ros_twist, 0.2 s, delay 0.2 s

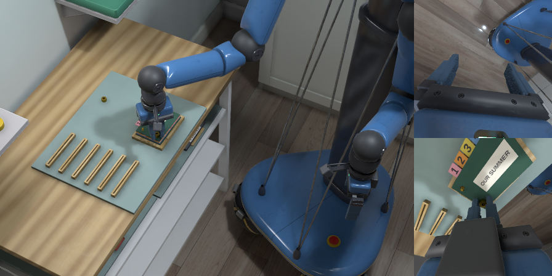R 520 -244 56, 0 0 -100, -95 30 0, 16. L 267 282 105, 3 -1 -100, -69 -72 -1, 94. Base. Camera 1164 850 1607, -38 -50 -78, -80 61 0

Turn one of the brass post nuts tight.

right_twist: {linear: {x: -0.001, y: 0.001, z: -0.001}, angular: {x: 0.00, y: 0.00, z: -1.97}}
right_gripper: {position: 0.010}
left_twist: {linear: {x: 0.000, y: 0.000, z: 0.000}, angular: {x: 0.00, y: 0.00, z: 0.00}}
left_gripper: {position: 0.094}
cmd_vel: {linear: {x: 0.000, y: 0.000}, angular: {z: 0.00}}
